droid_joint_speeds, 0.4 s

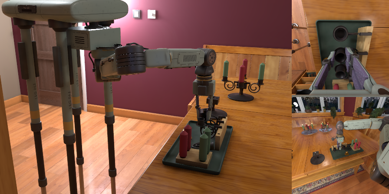R joints 42 106 -87 120 -77 83 -25, 629 140 866, 4 1 -100, 98 21 4, 28. Torso joints 618. Base. Camera 1090 -987 1324, -53 79 -30, 83 56 0

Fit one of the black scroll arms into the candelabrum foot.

[0.00, 0.03, 0.06, -0.02, 0.06, 0.04, -0.02, 0.88, 0.000, 0.000, 0.000, 0.000]
